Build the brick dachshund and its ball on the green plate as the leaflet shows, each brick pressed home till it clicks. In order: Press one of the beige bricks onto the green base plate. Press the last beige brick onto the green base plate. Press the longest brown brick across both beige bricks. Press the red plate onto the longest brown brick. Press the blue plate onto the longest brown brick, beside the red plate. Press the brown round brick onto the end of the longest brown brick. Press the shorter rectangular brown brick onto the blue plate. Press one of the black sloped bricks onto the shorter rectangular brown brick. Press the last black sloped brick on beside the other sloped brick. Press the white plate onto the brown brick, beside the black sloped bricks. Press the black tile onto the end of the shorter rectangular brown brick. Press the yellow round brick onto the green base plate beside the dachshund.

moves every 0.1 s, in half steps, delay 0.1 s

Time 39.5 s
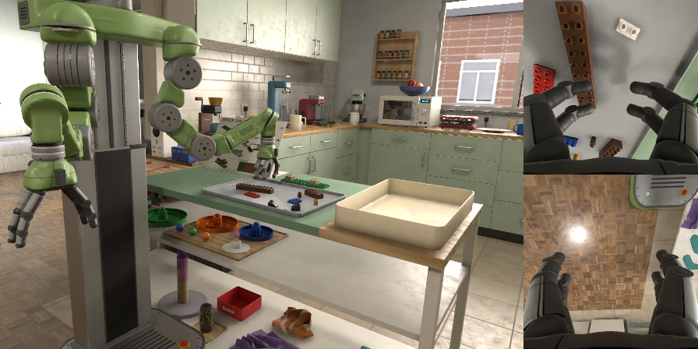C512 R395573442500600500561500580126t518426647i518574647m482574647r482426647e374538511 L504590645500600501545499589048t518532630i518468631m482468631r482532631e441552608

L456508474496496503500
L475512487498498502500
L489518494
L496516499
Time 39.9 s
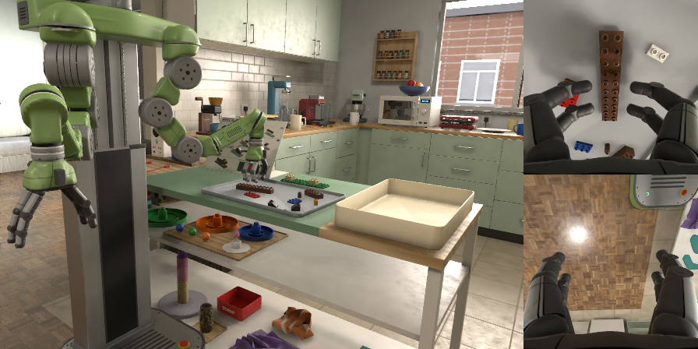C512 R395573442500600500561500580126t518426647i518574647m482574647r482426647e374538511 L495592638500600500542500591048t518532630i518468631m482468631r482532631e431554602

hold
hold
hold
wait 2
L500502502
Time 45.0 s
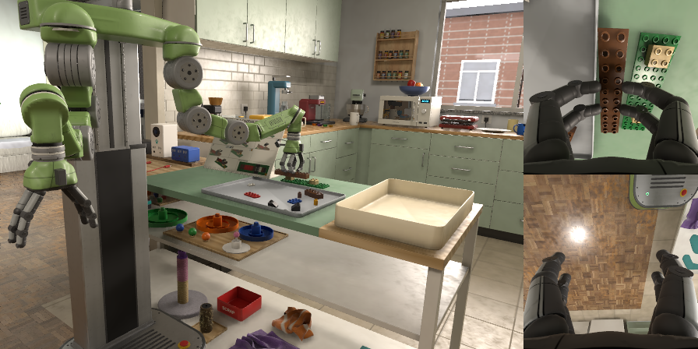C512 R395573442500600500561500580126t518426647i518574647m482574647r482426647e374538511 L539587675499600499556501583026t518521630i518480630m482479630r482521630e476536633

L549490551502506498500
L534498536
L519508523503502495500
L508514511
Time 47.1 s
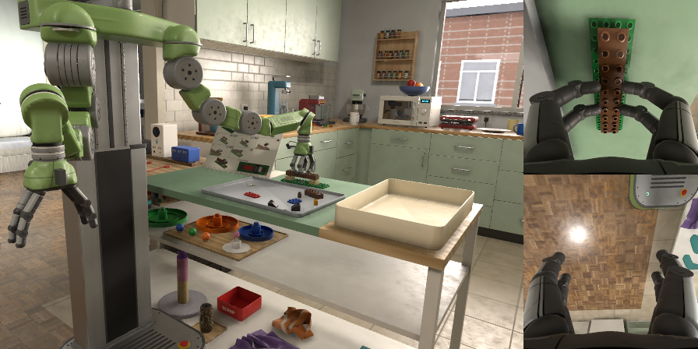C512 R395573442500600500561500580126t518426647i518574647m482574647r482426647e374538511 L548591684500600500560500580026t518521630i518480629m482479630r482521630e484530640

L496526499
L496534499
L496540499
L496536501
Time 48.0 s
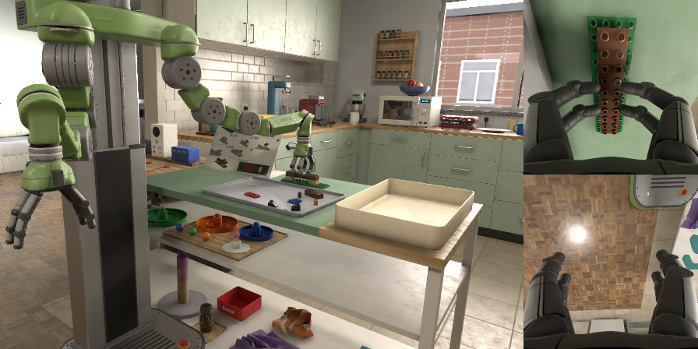C512 R394574442500600500561500580126t518426647i518574647m482574647r482426647e374538511 L548593684501600501560498580026t518521629i518479628m482479629r482521629e485531640

L496502499t500501500i500499500m500499500r500501500
Lt500502500i500498500m500498500r500502500
L496502499t500503500i500497500m500497500r500503500
Lt500504500i500497500m500497500r500503500
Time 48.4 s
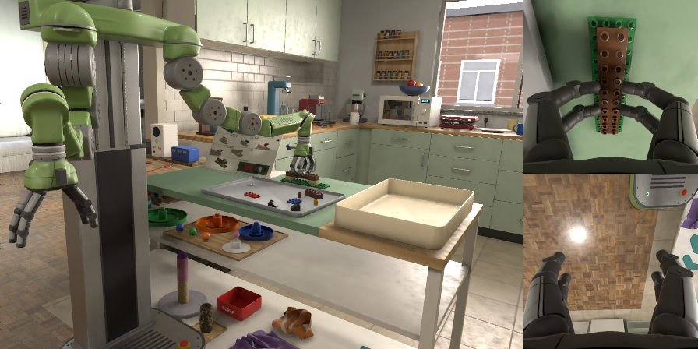C512 R395573442500600500561500580126t518426647i518574647m482574647r482426647e374538511 L548593684500600500560500580028t518522629i518478628m482478629r482521629e484531640

Lt500505500i500495501m500495501r500506501
Lt500504501
hold
Li500498501m500498501r500502501
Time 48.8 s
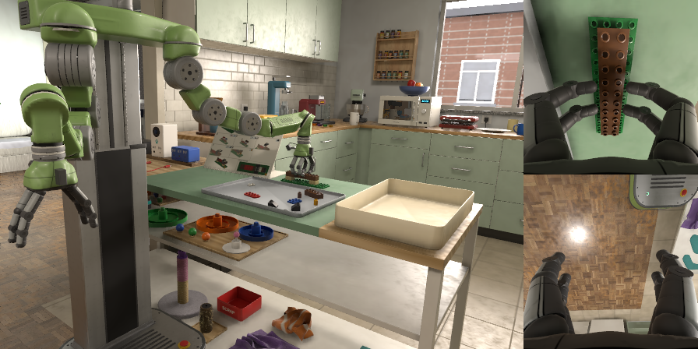C512 R395573442500600500561500580126t518426647i518574647m482574647r482426647e374538511 L548593684500600500560500580038t518528630i518473629m482473629r482527630e484531640

hold
L496496499i500499501
hold
hold
hold
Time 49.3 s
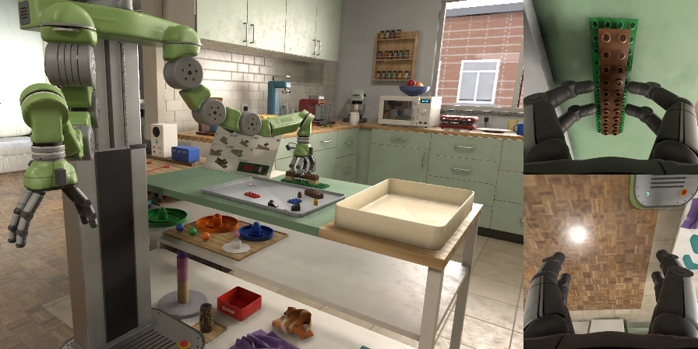C512 R395573442500600500561500580126t518426647i518574647m482574647r482426647e374538511 L547593683500600500560500580040t518528630i518472630m482472630r482528631e484531639

R498496500 L498494500
R498484500e500484500 L498482498e500488500
R498468498e500468500 L498466498e500472500
R496456499e500456500 L498452500e500460500
R496452501e500454500 L496450501e500458502
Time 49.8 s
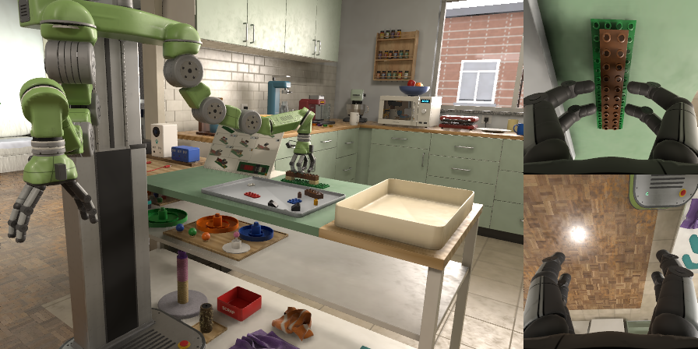C512 R395568442500600500561500580126t518426647i518574647m482574647r482426647e374531511 L548588683500600500560500580040t518528630i518472630m482472630r482528631e484526639

R498454500e500456500 L496452501e500458502
R498458498e500458500 L498456498e500458500
R496460499e500460500 L500458498e500458500
R496460501e500460500 L498460498e500458500
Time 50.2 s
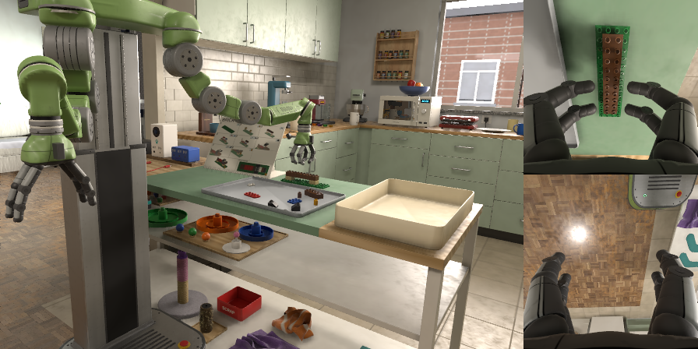C512 R395558442500600500561500580126t518426647i518574647m482574647r482426647e374522511 L547578683500600500560500580040t518528630i518472630m482472630r482528631e484517639

R498462500e500460500 L496460501e500458500
R498470498e500466500 L496466501e500460500
R496484499e500482500 L498480498e500474500
hold
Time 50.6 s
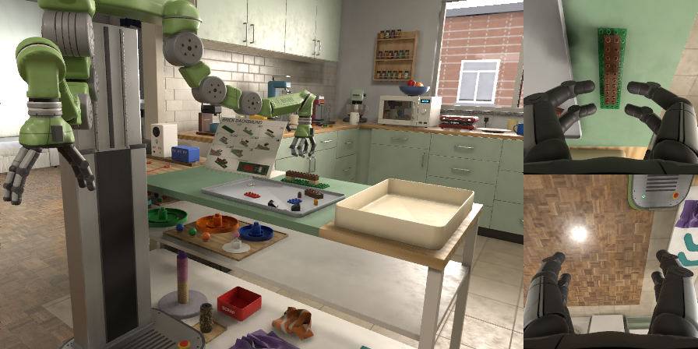C512 R395551442500600500561500580126t518426647i518574647m482574647r482426647e374516511 L547571684500600500560500580040t518528630i518472630m482472630r482528631e484510639

hold
hold
R498498500
Lt500501500i500499500m500499500r500501500
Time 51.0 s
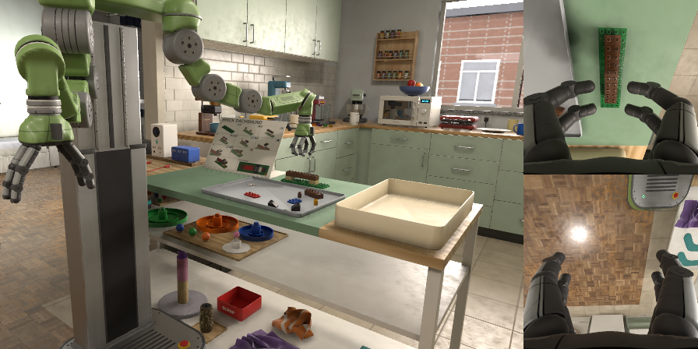C512 R395551442500600500561500580126t518426647i518574647m482574647r482426647e374515511 L548570683500600500560500580040t518528630i518472630m482472630r482528631e484509639

L488500492t500504500i500497500m500496500r500503500
L480504480
L463512458500504500500i500497500
L447520437500506500500
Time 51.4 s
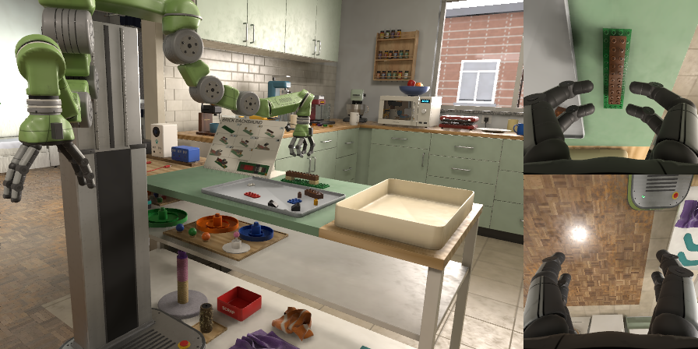C512 R395551443500600500561500580126t518426647i518574647m482574647r482426647e374515511 L544572679500600500561500580047t518532630i518469631m482469630r482531631e480514635

L434526425500506500500
L431526420498508500500
L431528418498508500500
L431528418498508500500
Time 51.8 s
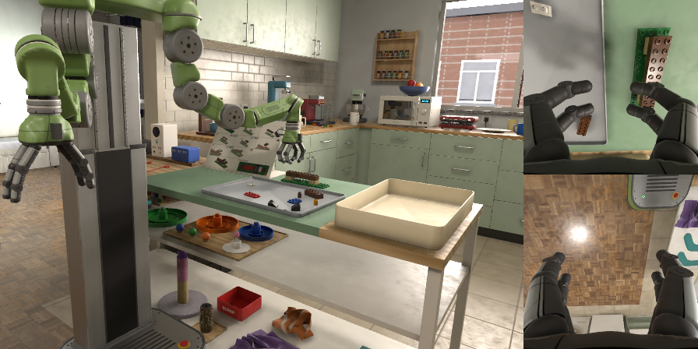C512 R395551442500600500561500580126t518426647i518574647m482574647r482426647e374515511 L530578662501600500565499576048t518532630i518468630m482468630r482531631e464527622

L431528420498508502500
L431530420498506502500
L431530420498506500500
L431528420498508500500
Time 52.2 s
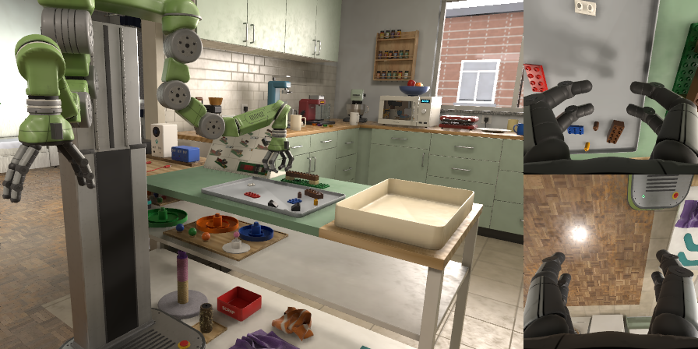C512 R395551442500600500561500580126t518426647i518574647m482574647r482426647e374515511 L515584644501600500568499573048t518532630i518468630m482468630r482531631e447534610

L431528420500508502500
L433528422500508502500
L439526429498506500500
L445524438498506500500
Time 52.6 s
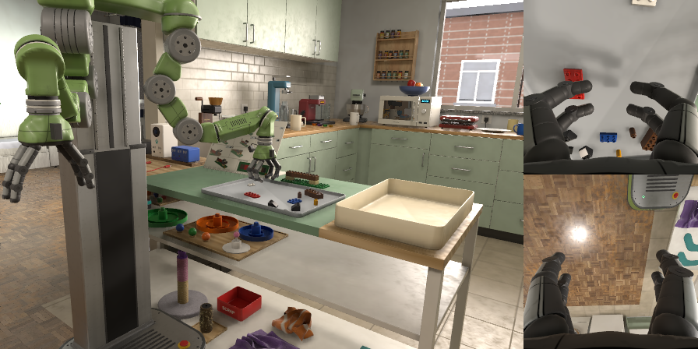C512 R395551442500600500561500580126t518426647i518574647m482574647r482426647e374515511 L501590628501600501572499569048t518532630i518468630m482468630r482531631e429537601

L458522451
L471520465498504500500
L482518481
L493518493
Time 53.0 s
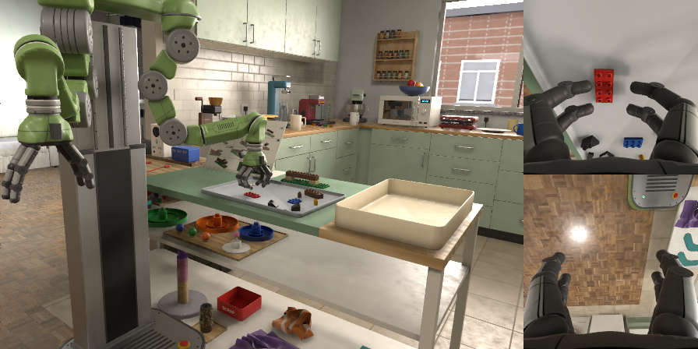C512 R395551442500600500561500580126t518426647i518574647m482574647r482426647e374515511 L494594619501600501575499567048t518532630i518468630m482468630r482531631e420537599

L500514500
L500506502
hold
hold
hold
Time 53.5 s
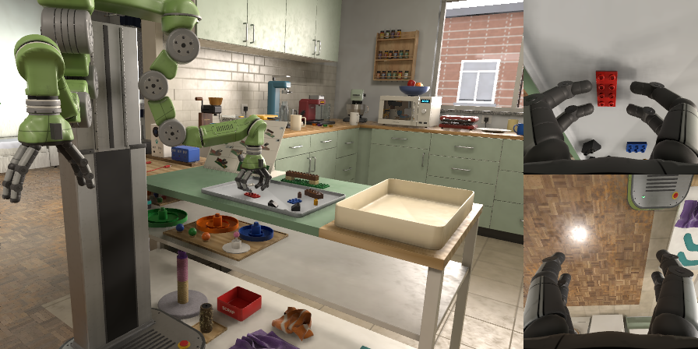C512 R395551442500600500561500580126t518426647i518574647m482574647r482426647e374515511 L494596619500600500574500567048t518532630i518468630m482468630r482531631e420538599

hold
L500500502
hold
L500500502
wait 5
L495504497
L492510491
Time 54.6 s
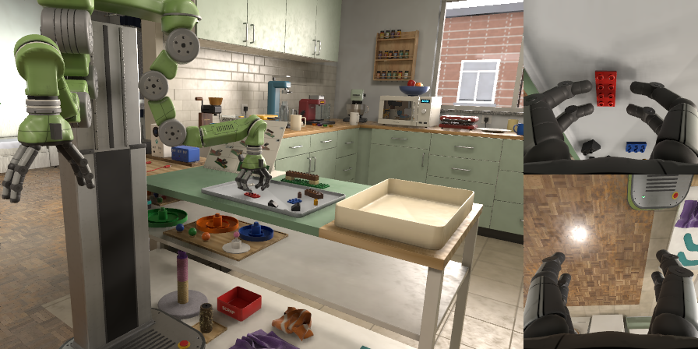C512 R395551442500600500561500580126t518426647i518574647m482574647r482426647e374515511 L494596619500600500574500567048t518532630i518468630m482468630r482531631e420538599

L494516491498498500500
L497518496
L498516500500500500500
L498512500
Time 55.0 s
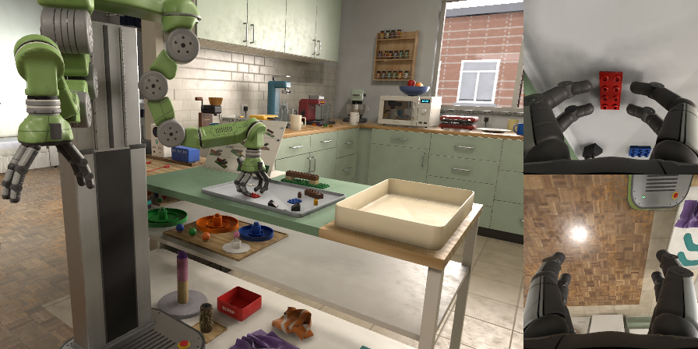C512 R395551442500600500561500580126t518426647i518574647m482574647r482426647e374515511 L493600618500600499574500567048t518532630i518468630m482468630r482531631e419539598

hold
hold
hold
Lt500495500i500505500m500505500r500494500
Lt500489500i500511500m500511500r500489500
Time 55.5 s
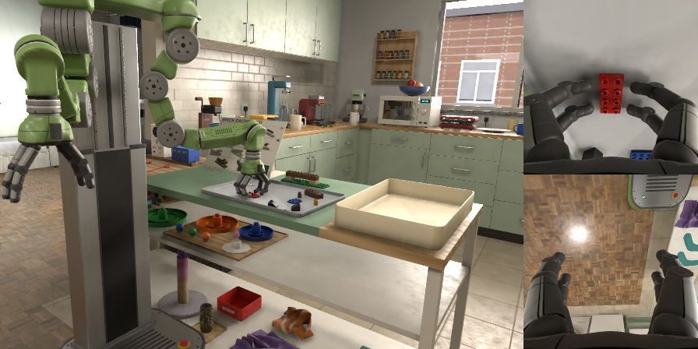C512 R395551442500600500561500580126t518426647i518574647m482574647r482426647e374515511 L493601618500600500574500567048t518532630i518468630m482468630r482531631e418539598

Lt500489500i500512500m500512500r500488500
Lt500492500i500508500m500508500r500493500
Lt500500499i500503499m500502499r500497499
Lt500500499i500503498m500503498r500497498
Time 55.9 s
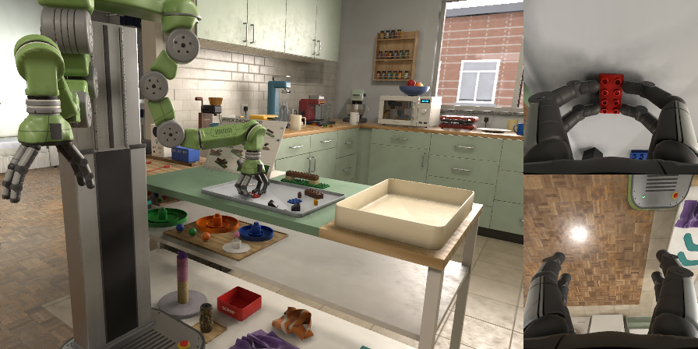C512 R395551442500600500561500580126t518426647i518574647m482574647r482426647e374515511 L493601618500600500574500567027t518521631i518478631m482478631r482521631e418539598

Lt500499499i500504498m500504498r500496498
Lt500497499i500504498r500495498
Lm500505498
Lt500497499i500505498r500494498
Lt500496499i500506498m500506498r500493498
Li500507498m500507498r500492497
L500498500t500495498i500508497m500508497
L500496500i500509496m500509496r500491496
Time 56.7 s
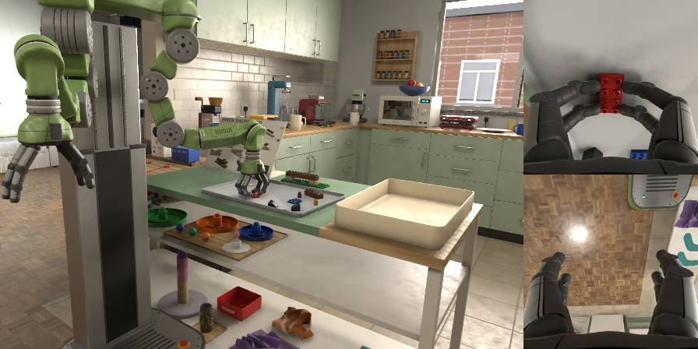C512 R395551442500600500561500580126t518426647i518574647m482574647r482426647e374515511 L493601618500600500574500567026t518521630i518479630m482479630r482520630e418539598

L500488502t500494497i500510495m500510495r500490495
L498482502m500511495r500489495
L498480500t500493497i500511495m500512495r500488495
L500484500t500492496i500512494m500512494r500487493
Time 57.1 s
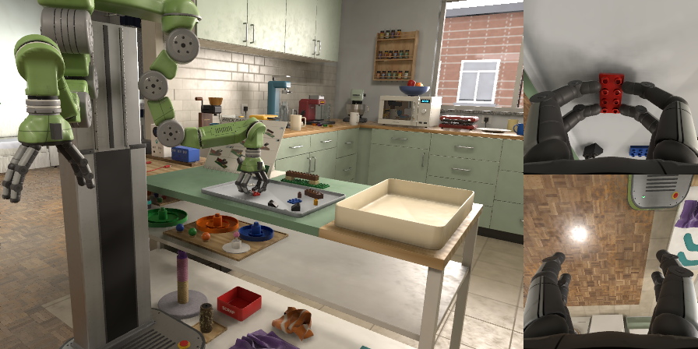C512 R395551442500600500561500580126t518426647i518574647m482574647r482426647e374515511 L493597618500600500574500567026t518521630i518479630m482479630r482520630e418538598

L500488502
Li500514494m500514494r500486493
hold
hold
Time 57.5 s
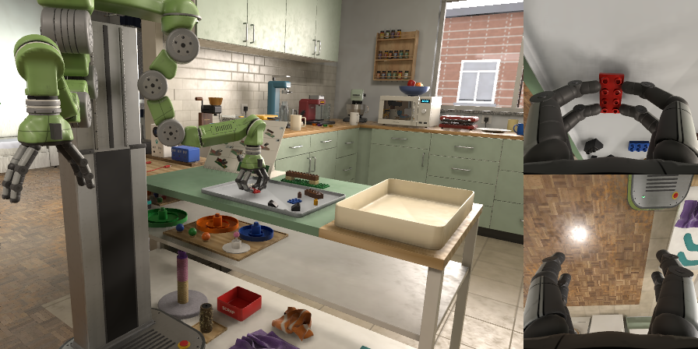C512 R395551442500600500561500580126t518426647i518574647m482574647r482426647e374515511 L493596618500600500574500567026t518521630i518480630m482479630r482520630e419538598

L504494501
L515486505
L539478513500496500500
L565474520500494500500
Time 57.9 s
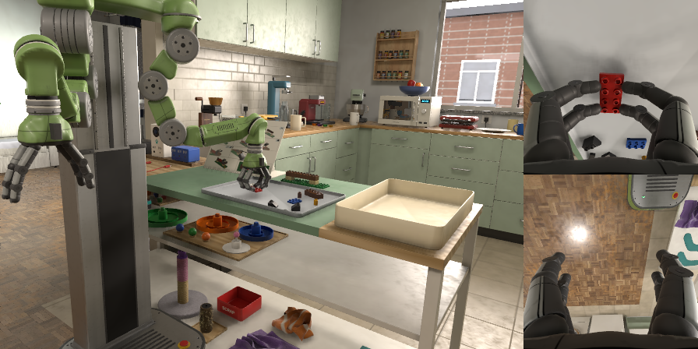C512 R395551442500600500561500580126t518426647i518574647m482574647r482426647e374515511 L497593619500600500573500568026t518521630i518480630m482479630r482520630e423538600

L582468524500494500500
L590464531500494500500
L588460544500494500500
L579458558500494500500
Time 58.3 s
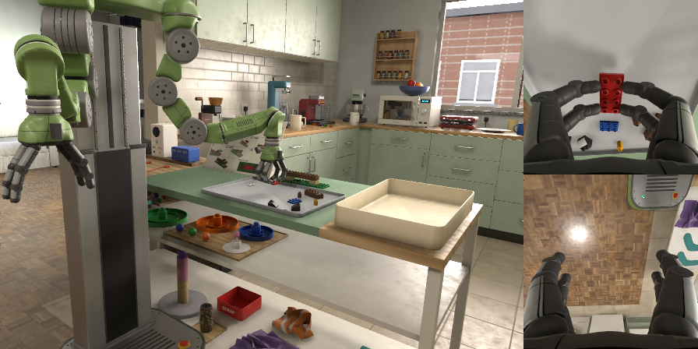C512 R395551442500600500561500580126t518426647i518574647m482574647r482426647e374515511 L516586626500600500570501571026t518521630i518480630m482479630r482520630e443536605

L563458571500494498500
L549458582502494498500
L540460590502492498500
L535462593502492498500
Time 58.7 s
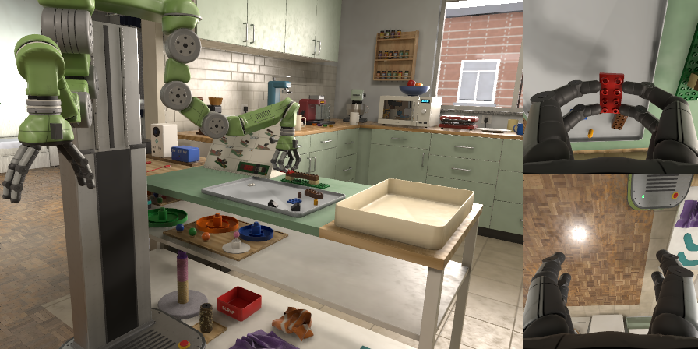C512 R395551442500600500561500580126t518426647i518574647m482574647r482426647e374515511 L528578643500600499566500575026t518521630i518480630m482479630r482520630e459530614

L533462593500494500500
L533462593500494500500
L533462593502494498500
L533462593502494498500
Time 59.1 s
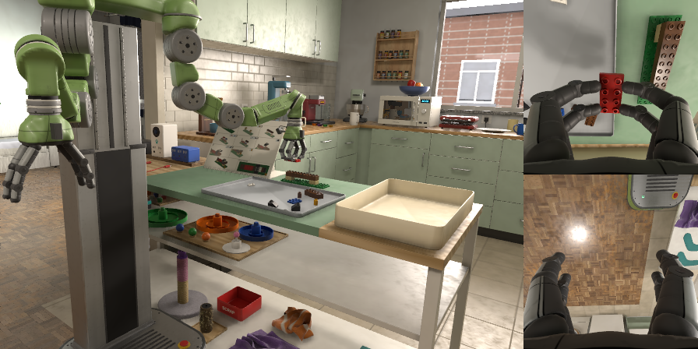C512 R395551442500600500561500580126t518426647i518574647m482574647r482426647e374515511 L536570663500600499563501578026t518521630i518480630m482479630r482520630e471521626

L530462588502494498500
L526464580502494498500
L522470567
L516476552502496500500
